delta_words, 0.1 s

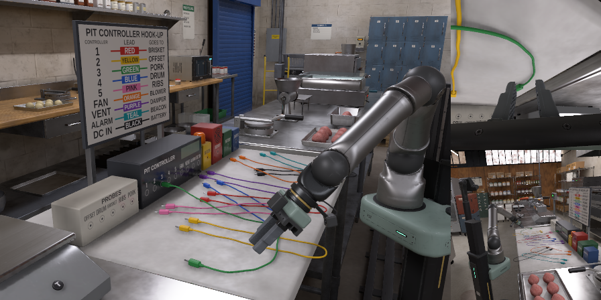R 74 420 786, -68 73 -12, 17 0 -99, 26. Camera 478, 0 26 97, 100 -1 0

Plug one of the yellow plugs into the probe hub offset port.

R right 2 up 26 away 20 cw 4
